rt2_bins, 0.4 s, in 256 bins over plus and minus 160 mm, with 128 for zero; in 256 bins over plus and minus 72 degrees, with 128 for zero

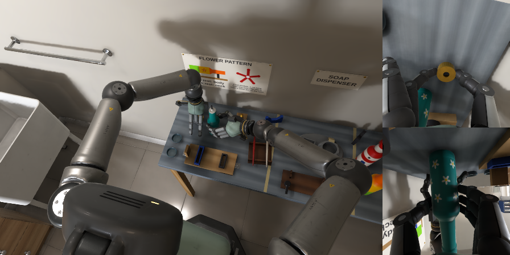R 588 74 92, 9 91 -42, -100 10 1, 47, tips 0 -34 144, 23 29 146, 0 30 146, -23 28 146. L 633 171 22, 0 0 -100, 99 16 0, 33, tips 0 26 145, 23 -98 133, 0 -24 147, -23 -100 132. Base. Camera 115 -157 1050, 38 30 -88, 37 -92 -15

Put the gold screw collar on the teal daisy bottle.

0 128 128 128 128 128 128 190 128 128 128 128 128 128 128 128 128 128 128 128 128 128 145 128 128 128 220 128 124 127 128 136 134 128 134 126 128 136 134 128 128 128
